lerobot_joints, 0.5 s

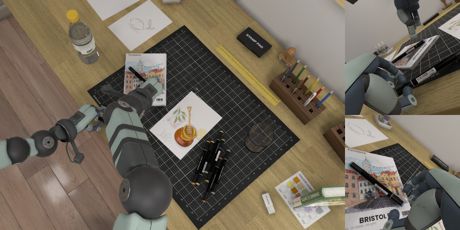R joints 115 17 31 71 39 6 18, 696 -262 51, 27 17 -95, 71 -70 8, 22, tips 14 15 90, 14 63 91, 5 37 62, -8 34 55. L joints 100 0 44 72 -3 16 -39, 621 -132 21, 21 -43 -88, -78 46 -42, 2, tips 15 -28 91, 16 -47 92, 5 -38 53, -9 -36 47. Torso joints 515. Camera 252 -327 945, 38 -1 -93, -3 -100 0
{"right_j1.pos": 114.9, "right_j2.pos": 16.9, "right_j3.pos": 30.9, "right_j4.pos": 70.8, "right_j5.pos": 39.5, "right_j6.pos": 6.4, "right_j7.pos": 18.2, "right_grip.pos": 27, "right_thumb_x.pos": 13.8, "right_thumb_y.pos": 15.0, "right_thumb_z.pos": 90.0, "right_index_x.pos": 13.9, "right_index_y.pos": 62.6, "right_index_z.pos": 91.1, "right_middle_x.pos": 5.5, "right_middle_y.pos": 36.9, "right_middle_z.pos": 62.4, "right_ring_x.pos": -8.2, "right_ring_y.pos": 33.6, "right_ring_z.pos": 55.1, "left_j1.pos": 100.0, "left_j2.pos": -0.1, "left_j3.pos": 44.5, "left_j4.pos": 72.5, "left_j5.pos": -3.5, "left_j6.pos": 16.5, "left_j7.pos": -38.9, "left_grip.pos": 3, "left_thumb_x.pos": 15.1, "left_thumb_y.pos": -27.7, "left_thumb_z.pos": 91.0, "left_index_x.pos": 15.8, "left_index_y.pos": -47.2, "left_index_z.pos": 92.2, "left_middle_x.pos": 5.4, "left_middle_y.pos": -37.6, "left_middle_z.pos": 52.5, "left_ring_x.pos": -8.6, "left_ring_y.pos": -36.0, "left_ring_z.pos": 47.1, "t1.pos": 514.7}

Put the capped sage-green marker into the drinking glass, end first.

{"right_j1.pos": 127.2, "right_j2.pos": 30.2, "right_j3.pos": 28.2, "right_j4.pos": 108.7, "right_j5.pos": 30.0, "right_j6.pos": 26.6, "right_j7.pos": 15.9, "right_grip.pos": 26, "right_thumb_x.pos": 14.1, "right_thumb_y.pos": 16.2, "right_thumb_z.pos": 90.0, "right_index_x.pos": 13.6, "right_index_y.pos": 62.5, "right_index_z.pos": 90.9, "right_middle_x.pos": 5.5, "right_middle_y.pos": 36.9, "right_middle_z.pos": 62.5, "right_ring_x.pos": -8.2, "right_ring_y.pos": 33.6, "right_ring_z.pos": 55.2, "left_j1.pos": 99.9, "left_j2.pos": -0.2, "left_j3.pos": 44.5, "left_j4.pos": 72.3, "left_j5.pos": -3.5, "left_j6.pos": 16.4, "left_j7.pos": -38.8, "left_grip.pos": 0, "left_thumb_x.pos": 16.6, "left_thumb_y.pos": -36.2, "left_thumb_z.pos": 86.6, "left_index_x.pos": 16.7, "left_index_y.pos": -41.2, "left_index_z.pos": 88.3, "left_middle_x.pos": 5.4, "left_middle_y.pos": -37.5, "left_middle_z.pos": 53.1, "left_ring_x.pos": -8.5, "left_ring_y.pos": -36.0, "left_ring_z.pos": 47.0, "t1.pos": 514.6}
